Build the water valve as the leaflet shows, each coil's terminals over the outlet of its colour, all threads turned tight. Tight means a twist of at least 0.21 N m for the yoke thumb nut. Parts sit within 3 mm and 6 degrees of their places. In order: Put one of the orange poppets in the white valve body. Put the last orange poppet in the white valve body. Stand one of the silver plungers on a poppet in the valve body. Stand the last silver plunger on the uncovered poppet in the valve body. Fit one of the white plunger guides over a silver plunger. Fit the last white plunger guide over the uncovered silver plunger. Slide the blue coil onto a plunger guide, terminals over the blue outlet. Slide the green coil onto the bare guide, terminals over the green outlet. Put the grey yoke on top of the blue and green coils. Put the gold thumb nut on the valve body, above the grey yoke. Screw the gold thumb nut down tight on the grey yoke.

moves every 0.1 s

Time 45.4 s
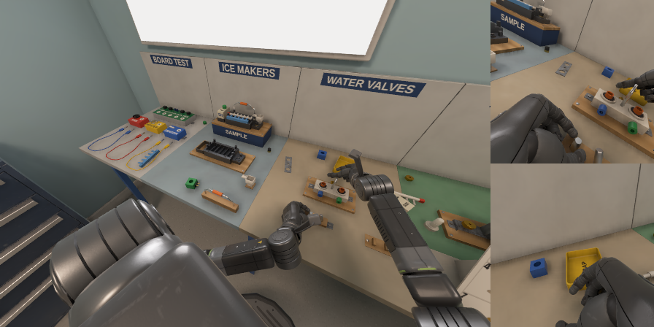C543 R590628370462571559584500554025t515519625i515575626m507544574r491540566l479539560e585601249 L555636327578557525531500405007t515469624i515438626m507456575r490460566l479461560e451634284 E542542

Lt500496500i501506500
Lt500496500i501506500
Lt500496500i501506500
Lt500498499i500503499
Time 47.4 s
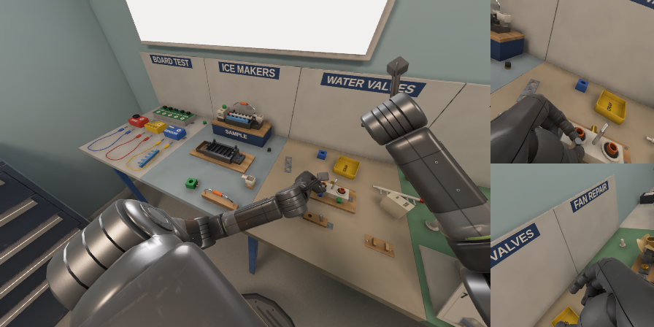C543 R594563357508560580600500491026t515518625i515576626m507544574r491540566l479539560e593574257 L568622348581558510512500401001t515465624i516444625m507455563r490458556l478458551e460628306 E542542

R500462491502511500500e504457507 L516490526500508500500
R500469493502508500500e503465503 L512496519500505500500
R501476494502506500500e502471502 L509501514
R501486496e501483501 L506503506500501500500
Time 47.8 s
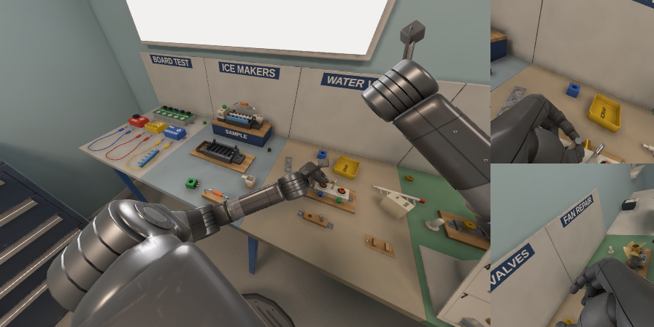C543 R594551355517557580598500480026t515518625i515576626m507544574r491540566l479539560e595559259 L573621356582558505506500400001t515465624i516444625m507455563r490457556l478458551e463623313 E542542

R501494497500501500500
hold
hold
hold
L500502500
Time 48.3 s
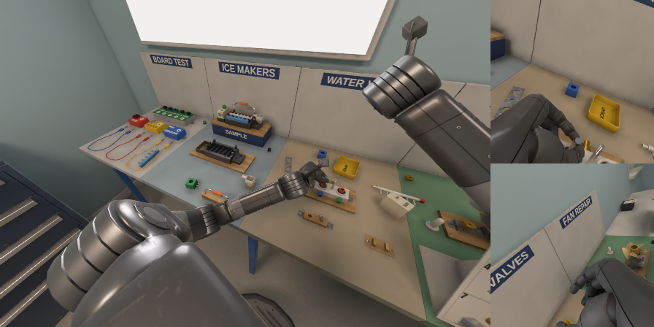C543 R594551355517558580598500479026t515518625i515576626m507544574r491540566l479539560e595557259 L574622356582558504505500400001t515465624i516444625m507455563r490457556l478458551e464623314 E542542

L500504500
L500506499
L500505499
L500505499
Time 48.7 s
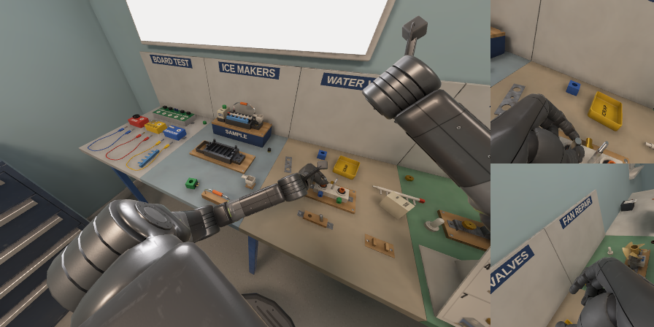C543 R594551355517558580598500479026t515518625i515576626m507544574r491540566l479539560e595557259 L574625357582558504505500400001t515465624i516444625m507455562r490457556l478458551e463624313 E542542

L500505499
L500505499
L500504498
hold
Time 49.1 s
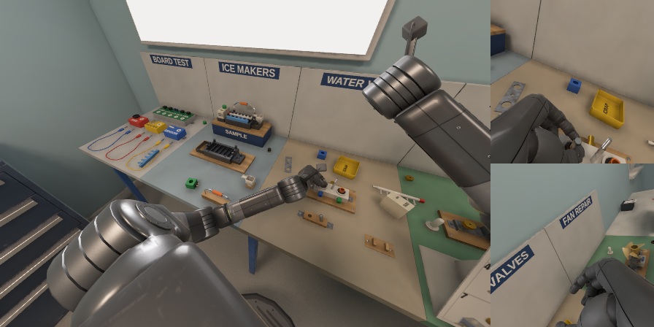C543 R594551355517558580598500479026t515518625i515576626m507544574r491540566l479539560e595557259 L574627357582558504505500400001t515465624i516444625m507455562r490457556l478458551e463624312 E542542

L500500498
L500499499
hold
hold
Lt501493498i501507498
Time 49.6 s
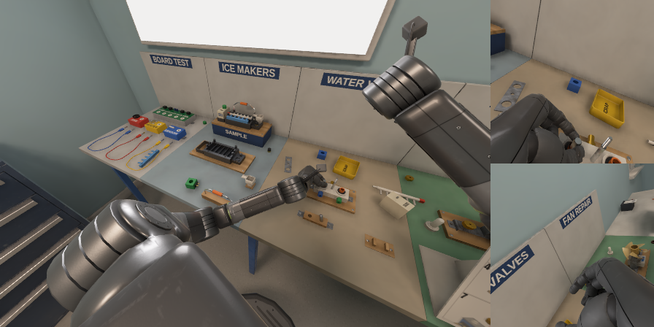C543 R594551355517558580598500479026t515518625i515576626m507544574r491540566l479539560e595557259 L574627357582558504505500400001t515465624i516444625m507455562r490457556l478458551e463624312 E542542

Lt500499500i500501500
Lt500501500i500499500
Lt500502500i500499500
Lt500502500i500498500
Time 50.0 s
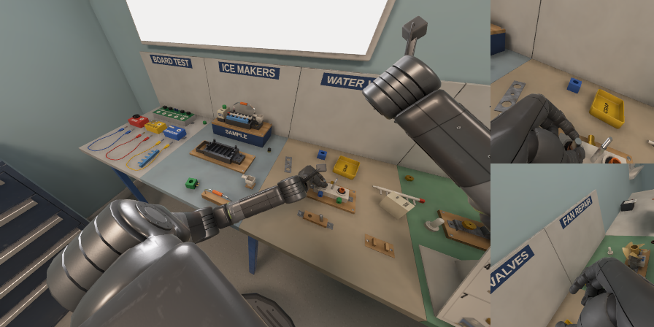C543 R594551355517558580598500479026t515518625i515576626m507544574r491540566l479539560e595557259 L574627357582558504505500400004t515467624i516442626m507455562r490457556l478458551e463624312 E542542

Lt500502500i499497500
Lt500508500i499490500m500501504r500502504l500501503
Lt500508500i499489500r500501503
Lm500501507r500502507l501502506
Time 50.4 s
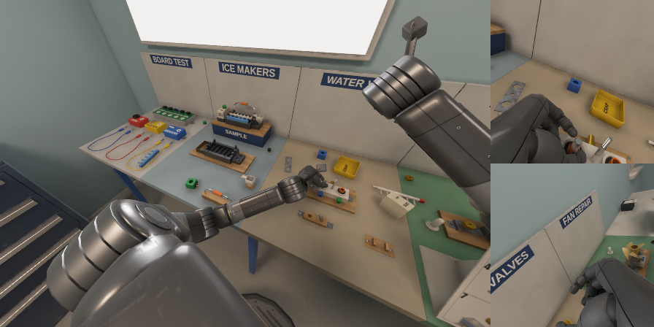C543 R594551355517558580598500479026t515518625i515576626m507544574r491540566l479539560e595557259 L574627357582558504505500400011t515472624i515436626m507455564r490458558l478459552e463624312 E542542

Lt500503500m500500503r500500504l501501503
Lr500500504l500500502
Lm499501504r500500502l500500502
L499497499r500500502
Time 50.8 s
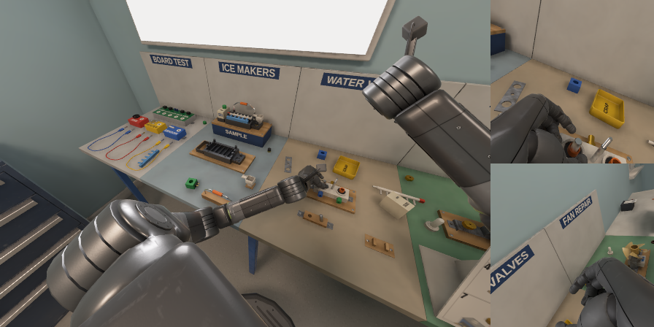C543 R594551355517558580598500479026t515518625i515576626m507544574r491540566l479539560e595557259 L574627357582558504505500400018t515476624i515430626m506457570r490459564l478460557e463624312 E542542

L498494499m499500505r500500502
L496489498m500500502r500500502l500500502
L494485498m500499502r500501501
L491486489501498500500r500501501
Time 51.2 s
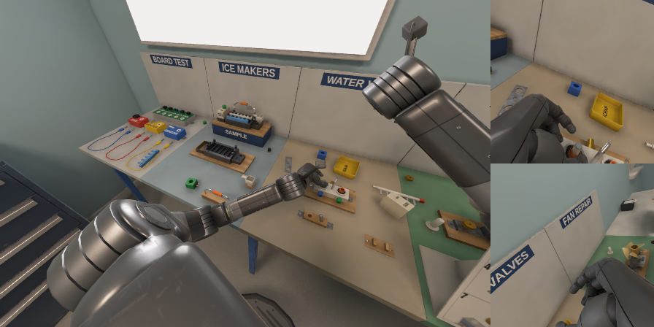C543 R594551355517558580598500479026t515518625i515576626m507544574r491540566l479539560e595557259 L572623357582557504505500400019t515477624i515429626m506457573r490459565l478461559e462624312 E542542

L490492474501495500500l501500501e497507487
L488498457500493500500e499514474
L487499446500491500500e501518463
L486500443500489500500e503519458
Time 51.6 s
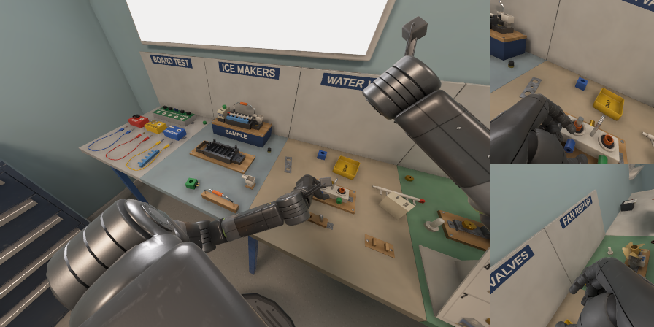C543 R594551355517558580598500479026t515518625i515576626m507544574r491540566l479539560e595558259 L566622339581558514517500401019t515477624i515429626m506456574r490460566l479461560e461629303 E542542

L486501444500489500500e504515459
R500499499 L488503451500490500500e502509474
L490506458500492500500e501505484
L492510468500494500500e498503490
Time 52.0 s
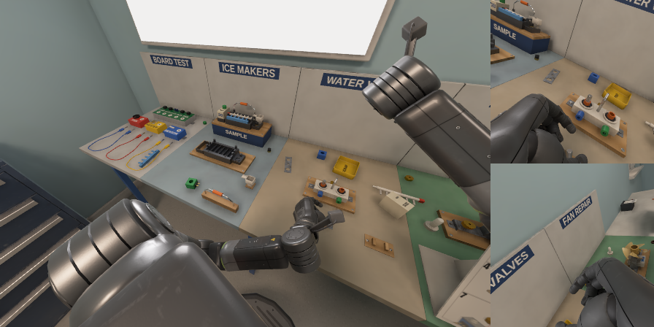C543 R594551355517558580598500479026t515518625i515576626m507544574r491540566l479539560e595557259 L561624320578557525530500405019t515477624i515429626m506456574r490460566l479461560e462633291 E542542

L495513479e494502492
L497511489e494501495
L499506495e496501498
hold
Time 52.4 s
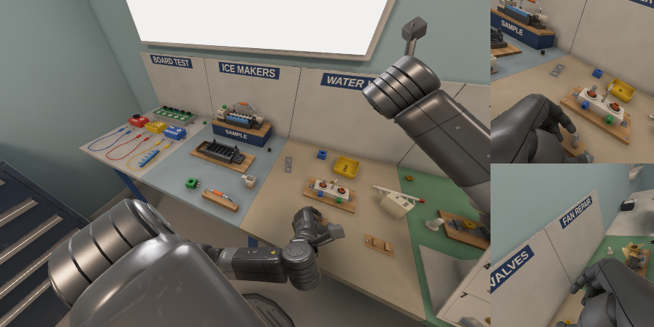C543 R594551355517558580598500479026t515518625i515576626m507544574r491540566l479539560e595558259 L560628316578557526531500405019t515477624i515429626m506456574r490460566l479461560e460634288 E542542

hold
hold
L501505507t500505500i500496500
L502511513
L504515514t500504500
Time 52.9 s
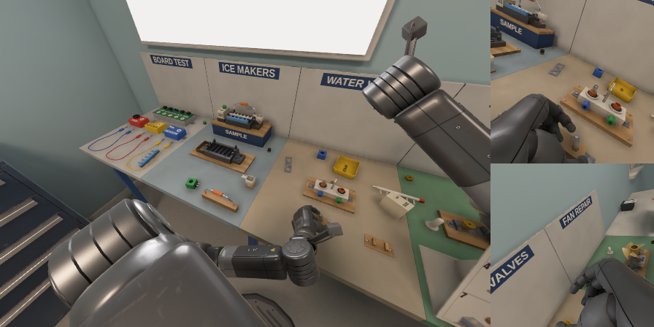C543 R594551355517557580598500479026t515518625i515576626m507544574r491540566l479539560e595557259 L560629318578558526531500405022t515479624i515428626m506456574r490460566l479461560e459634290 E542542

L506515510
L507513505
L506510502
L503505500
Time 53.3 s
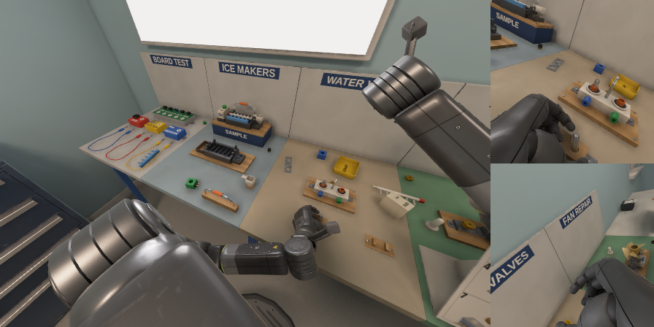C543 R594551355517558580598500479026t515518625i515576626m507544574r491540566l479539560e595557259 L563636322578558526531500405025t515481624i515425626m506456574r490460566l479461560e459634290 E542542

hold
hold
L500499499t500496500i500504500
Lt500491500i500510500
Lt500488500i500513500
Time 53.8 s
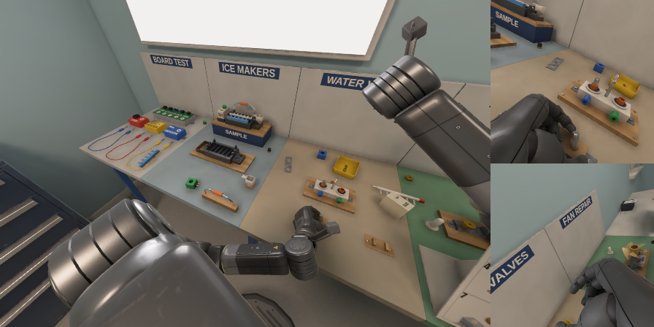C543 R594551355517558580598500479026t515518625i515576626m507544574r491540566l479539560e595557259 L564637322578558526531500405017t515476624i515431626m506456574r490460566l479461560e460634290 E542542

Lt500497500i500504499
Lt501492499i501508498m500500498r500500498l500500498
Lt500498500i500502500m500501500r500501500l500501500
Lt500497500r500500501
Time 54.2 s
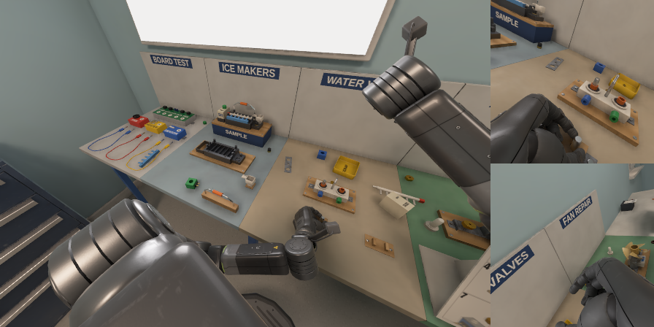C543 R594551355517558580598500479026t515518625i515576626m507544574r491540566l479539560e595557259 L564637322578558526531500405006t515469624i516439625m506457574r490460565l479461559e460634290 E542542

Li499500500m500500501r500500501l500500501
Lt501492498i501508497m500500498r500499498l500499499
Lt500499500i500502500m500499500r500499500l500499500
Lt501495499i501505499m500500499r500500499l500500499
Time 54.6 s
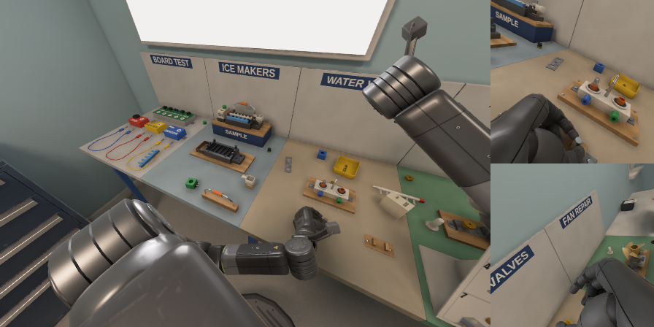C543 R594551355517558580598500479026t515518625i515576626m507544574r491540566l479539560e595557259 L564637322578558526531500405002t515466624i516441624m506457573r490459565l478460559e460634290 E542542

Lt501492497i502509497m500500497r500500497l500500498
Lt501491497r500500497l501500497
Lt500494498i500506498m500500497r500500497
Lt500495499i500505499m500500497r500500497l501499498
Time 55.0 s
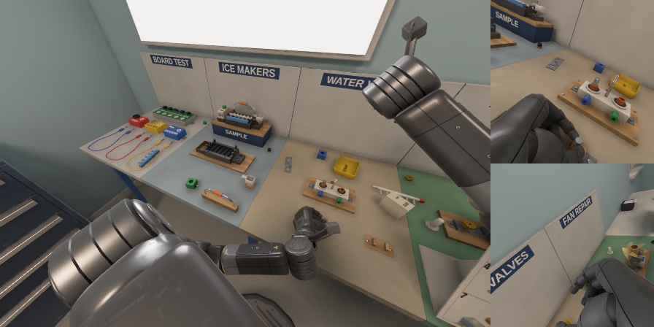C543 R594551355517558580598500479026t515518625i515576626m507544574r491540566l479539560e595557259 L564637322578558526531500405001t515465623i516443624m506456570r490459562l479460556e460634290 E542542

Lm500500497l501499498
Lm500500497r500500497l500500498
Lt500497499i500503499m500500497r500500497l500500498
Lt500498500i500501500r500499498
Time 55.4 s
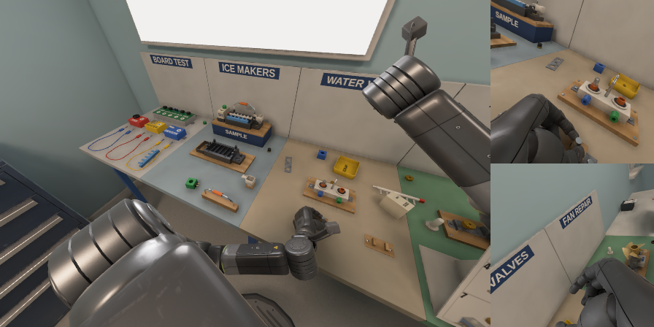C543 R594551355517558580598500479026t515518625i515576626m507544574r491540566l479539560e595557259 L564637322578558526531500405002t515466624i516443625m506456566r490460559l479460554e460634290 E542542

Lt500499500m500500499r499499500
Lt501500500i500500499m500500502r500499502l500500501
Li500500499m500500503r500500503l500500502
Lt501496499i501504499m500500503l500501503
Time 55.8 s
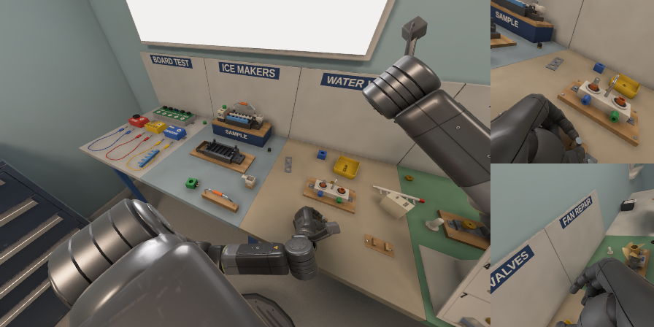C543 R594551355517558580598500479026t515518625i515576626m507544574r491540566l479539560e595557259 L564637322578558526531500405003t516467624i516442624m506456568r490459561l478460555e460634290 E542542

Lt500491497i501508498m500500501l500500501
Lt501488496i502512496m500500498r500499498l500499498
Lm500500497l501499498
L500498499t501489497i502512496m500500497r500500497l501499498
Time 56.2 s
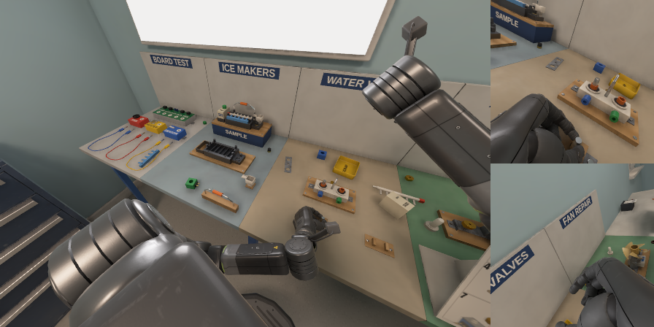C543 R594551355517558580598500479026t515518625i515576626m507544574r491540566l479539560e595557259 L564637322578558526531500405000t516465623i516443625m506456566r490458559l479459554e460634290 E542542

L500495499m500500497r499499497l500499498
L500492499e501499505
L500491499m500499498l500499498
L500490499
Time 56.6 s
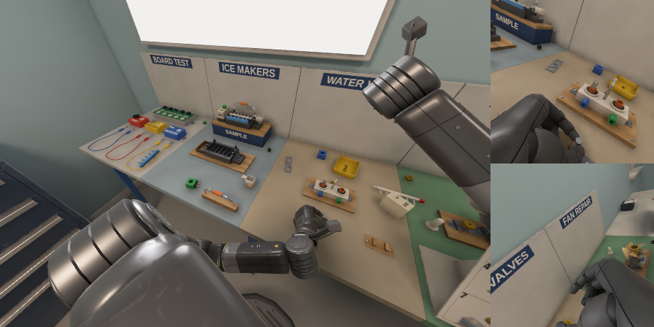C543 R594551355517558580598500479026t515518625i515576626m507544574r491540566l479539560e595557259 L564634322578558526531500405001t515465624i516443625m507455564r490457557l478458552e460633291 E542542

L500488499
L502482503500506500500
L506472509500516500500
L510463515500524500500e491482546
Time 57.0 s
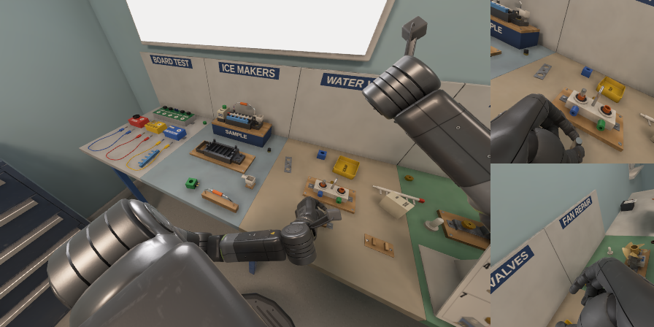C543 R594551355517557580598500479026t515518625i515576626m507544574r491540566l479539560e594558259 L565625325581558514517500401001t515465624i516443625m507455564r490457557l478458551e460632296 E542542

L513458517500529499500e490473558
L516460519500531500500e490466561
L519464521500532500500e492459560
L523472525500532500500
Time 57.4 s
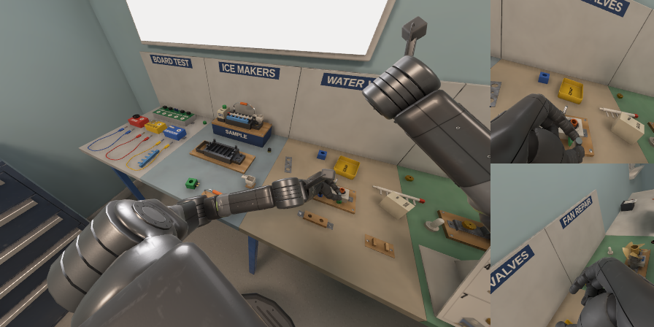C543 R594551355517558580598500479026t515518625i515576626m507544574r491540566l479539560e595558259 L572612330580558483479500402001t515465624i516443625m507455564r490457557l478458551e457619320 E542542

L528481530500531500500
L529490532499529500500
L527500530499526499500
L524508528500525499500
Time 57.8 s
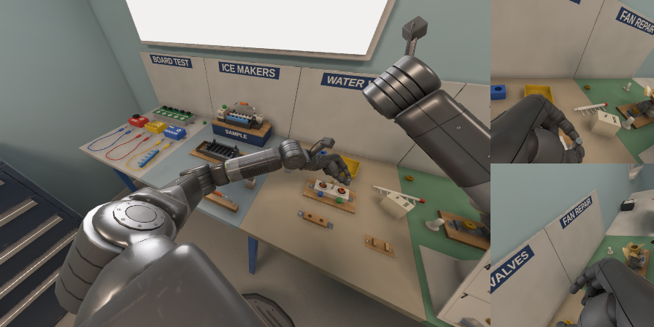C543 R594551355517558580598500479026t515518625i515576626m507544574r491540566l479539560e595557259 L584608343563557448437499423001t515465624i516443625m507455564r490457557l478458551e460601337 E542542

L520518523500524500500t502488496i502511496m500500499r500499499
L517526518500523500500
L512529510500519499500
L507525504501511499500
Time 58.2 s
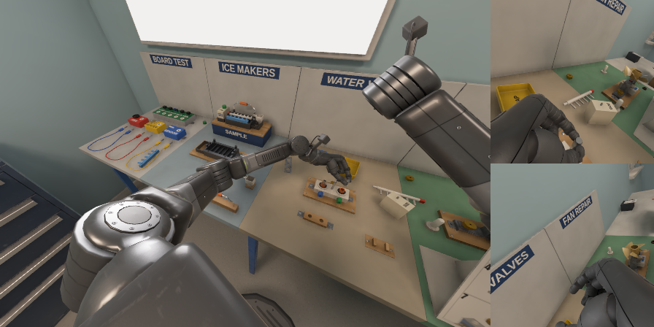C543 R594551354517558580598500479026t515518625i515576626m507544574r491540566l479539560e595557259 L589617349547557432418499443001t516465624i516443625m507455563r490457556l478458551e474597338 E542542

L503517501501504499500
hold
hold
hold
hold
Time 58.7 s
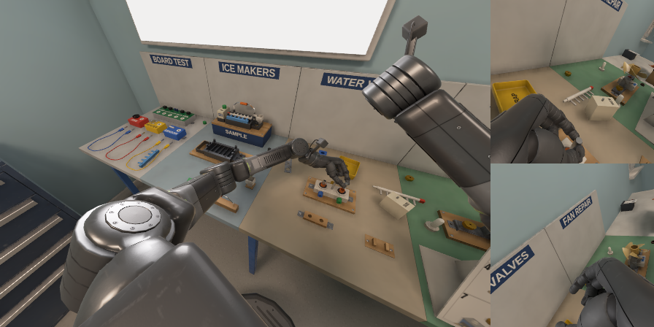C543 R594551354517558580598500479026t515518625i515576626m507544574r491540566l479539560e595557259 L589622349545557431416501446001t516465624i516443625m507455563r490457556l478458551e477599336 E542542

hold
hold
L500500500501500501500
L501502501
L501503501
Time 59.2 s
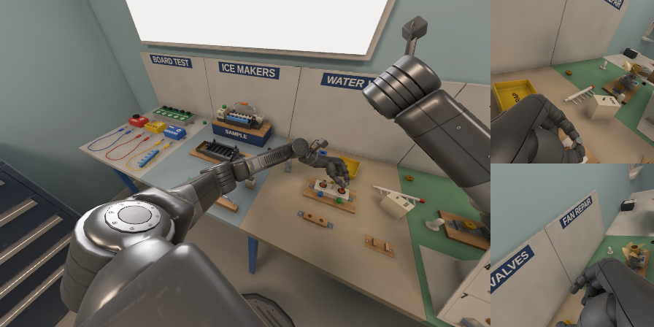C543 R594551354517558580598500479026t515518625i515576626m507544574r491540566l479539560e595557259 L590622350544558431416500446001t517465624i517443625m507455563r490457556l478458551e477598336 E542542

L500503500
L500505500
L500506500
L500506500
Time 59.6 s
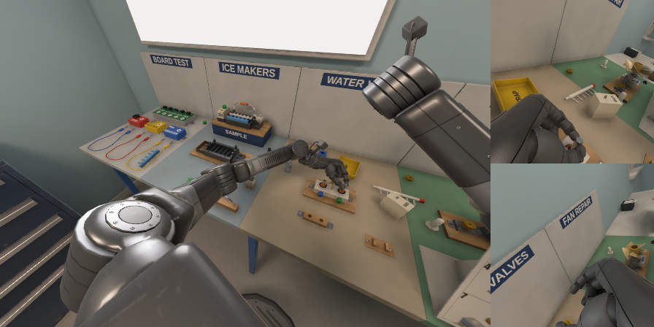C543 R594551355517558580598500479026t515518625i515576626m507544574r491540566l479539560e595557259 L590624350544558431416500446001t517466624i517444625m507455563r490457556l478458551e478599336 E542542

L500506500
L500505500
L500506500t498488496
hold
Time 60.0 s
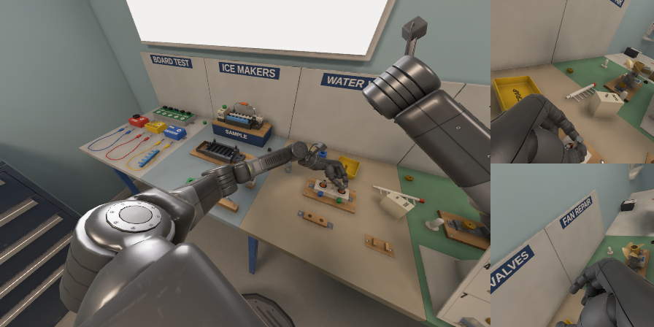C543 R594551355517557580598500479026t515518625i515576626m507544574r491540566l479539560e595557259 L590626350545558432416501446001t519465624i517444625m507455563r490457556l478458551e478600336 E542542

hold
hold
L500501499
L500499499t495488496
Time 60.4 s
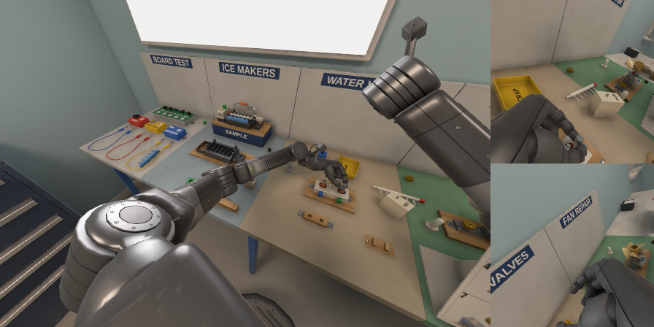C543 R594551355517558580598500479026t515518625i515576626m507544574r491540566l479539560e595558259 L590626350545558432416501446001t519465624i517444625m507455563r490457556l478458551e478600335 E542542

L500496500
L500494500
L500492500
L500491500
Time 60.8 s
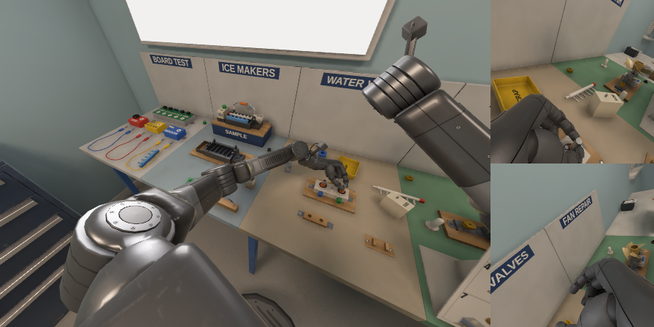C543 R594551355517558580598500479026t515518625i515576626m507544574r491540566l479539560e594557259 L590625350544558431416500446001t514466624i517444625m507455563r490457556l478458551e478600336 E542542

L500490501t501488496
L500490501
L500492501t503488496i501510496
hold
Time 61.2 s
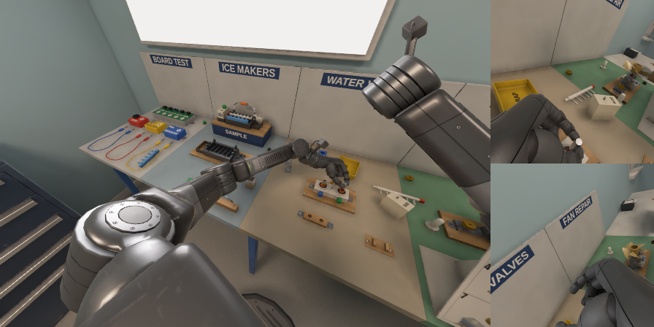C543 R594551355517558580598500479026t515518625i515576626m507544574r491540566l479539560e595557259 L590623350544558431416500446002t514466624i516444625m507455563r490457556l478458551e477599336 E542542

L500496500
L500496500
hold
hold
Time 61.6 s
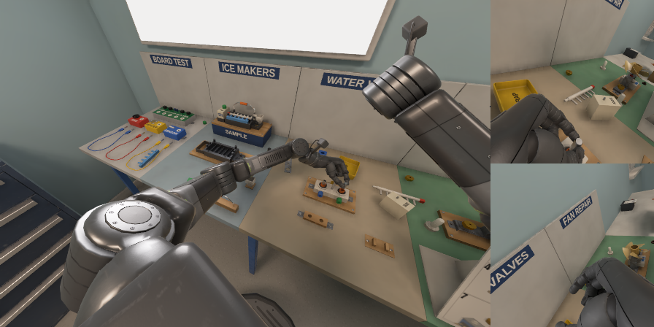C543 R594551354517558580598500479026t515518625i515576626m507544574r491540566l479539560e595557259 L590622350544558431416500446002t514466623i516444624m507455563r490457556l478458551e477599336 E542542

L504485495
L510471489t503486496i502509497
L517462480
L523462471
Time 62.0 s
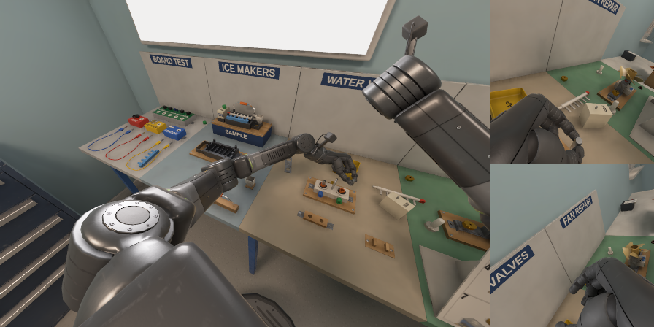C543 R594551354517558580598500479026t515518625i515576626m507544574r491540566l479539560e595557259 L592615347545558431416500446001t515465623i516444625m507455563r490457556l478458551e479595338 E542542

L530474462e521489501
L534491458
L532514460t501489496i501512495
L528530466
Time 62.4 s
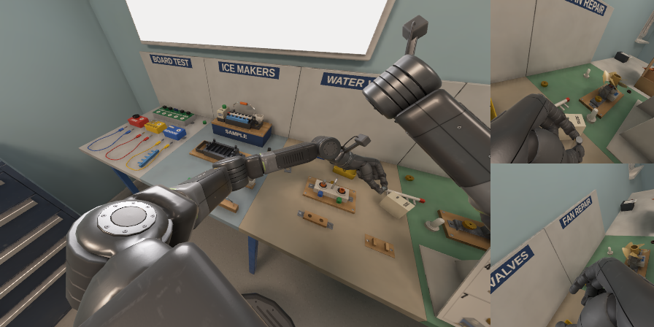C543 R594551354517558580598500479026t515518625i515576626m507544574r491540566l479539560e594557259 L606609331544558431416500446001t515465623i517443625m507455563r490457556l478458551e488594336 E542542

L521541474
L515541481
L509538486
L507532489
